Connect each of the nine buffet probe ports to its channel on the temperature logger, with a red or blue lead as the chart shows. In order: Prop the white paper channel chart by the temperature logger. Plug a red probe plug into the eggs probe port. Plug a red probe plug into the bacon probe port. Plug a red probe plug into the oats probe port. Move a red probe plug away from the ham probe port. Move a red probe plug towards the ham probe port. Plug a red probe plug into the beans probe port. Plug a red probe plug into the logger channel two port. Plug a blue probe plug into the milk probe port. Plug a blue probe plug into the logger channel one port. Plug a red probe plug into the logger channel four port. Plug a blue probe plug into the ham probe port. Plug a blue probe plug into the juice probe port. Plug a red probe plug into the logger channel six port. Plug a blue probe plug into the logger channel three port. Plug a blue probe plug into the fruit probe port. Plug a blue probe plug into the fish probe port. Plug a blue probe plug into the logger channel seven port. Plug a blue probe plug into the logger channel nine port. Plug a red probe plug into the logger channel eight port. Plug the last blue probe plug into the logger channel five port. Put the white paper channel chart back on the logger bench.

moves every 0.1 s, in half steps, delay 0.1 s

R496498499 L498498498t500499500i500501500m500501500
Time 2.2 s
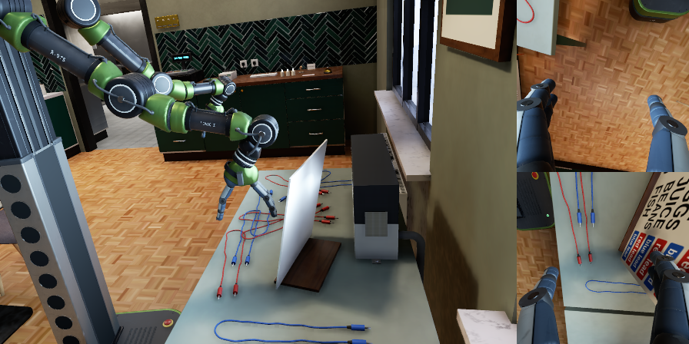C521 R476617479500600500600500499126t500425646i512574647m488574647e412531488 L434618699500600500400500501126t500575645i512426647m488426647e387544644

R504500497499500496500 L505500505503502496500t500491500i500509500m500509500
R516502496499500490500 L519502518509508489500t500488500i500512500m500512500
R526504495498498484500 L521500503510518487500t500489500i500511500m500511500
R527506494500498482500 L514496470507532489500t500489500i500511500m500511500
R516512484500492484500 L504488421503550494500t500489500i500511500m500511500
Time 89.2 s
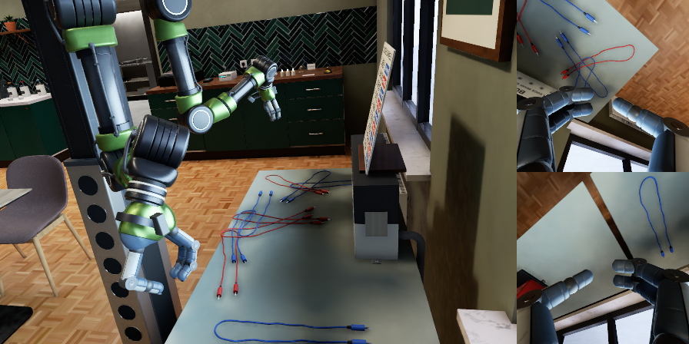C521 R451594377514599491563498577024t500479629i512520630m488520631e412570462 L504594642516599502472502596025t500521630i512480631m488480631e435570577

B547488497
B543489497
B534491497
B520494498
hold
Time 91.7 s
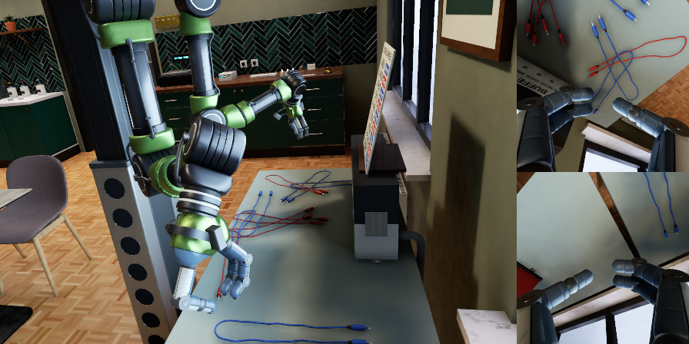C521 R473595364513599491564498577024t500479629i512520630m488520631e433570450 L526610609515599502469503595025t500521630i512480631m488480631e445570558

L475598374496492501500
L475598374496492501500
L475598376496492499500
L477598376496492499500
L477600376494492499500
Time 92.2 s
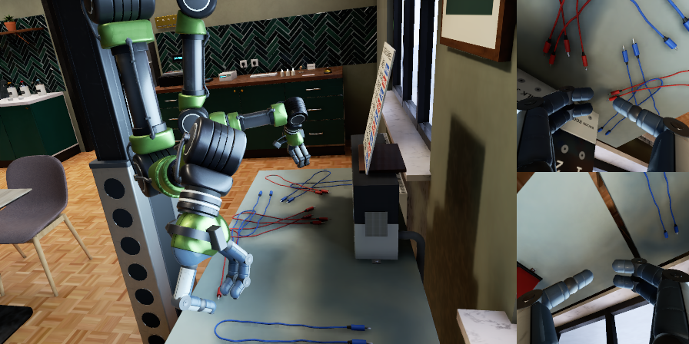C521 R473595364513599491564498577024t500479629i512520630m488520631e433570450 L521632581514599501463504593025t500521630i512480631m488480631e434568562

L477598376494492501500
L479594384494492501500
L482586396496494501500
L486574425496496501500
L491560457
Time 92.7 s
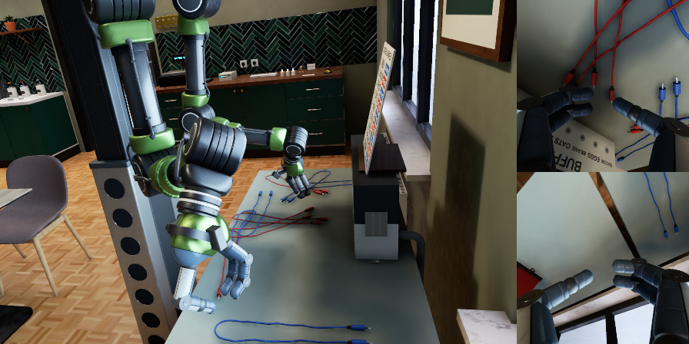C521 R473595364513599491564498577024t500479629i512520630m488520631e433570450 L518649560514599500458506591025t500521630i512480631m488480631e438569567

L496540480
L499524494
L500512498
hold
L498502500
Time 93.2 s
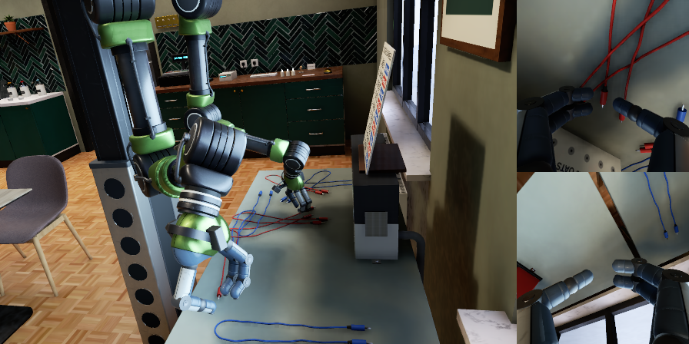C521 R473595364513599491564498577024t500479629i512520630m488520631e433570450 L517658554514599499458506590025t500521630i512480631m488480631e442569567

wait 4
L500500502
hold
hold
hold
L510518508500502500500t500497500i500503500m500503500
L521538514500504500500t500496498i500503499m500503499
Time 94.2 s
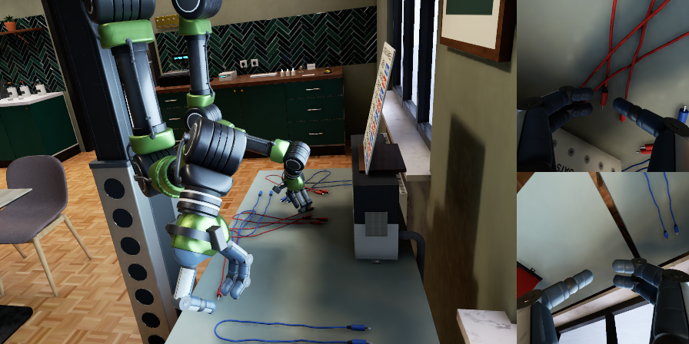C521 R473595364513599491564498577024t500479629i512520630m488520631e433570450 L517658554514599499458507590025t500521630i512480631m488480631e442569567

L524550515t500497500i500503500m500503500
L519548512500504500500t500496498i500503499m500503499
L509538512t500501500i500500501m500500501
L498528517t500501500i500500501
L491516522t500501501i500499500
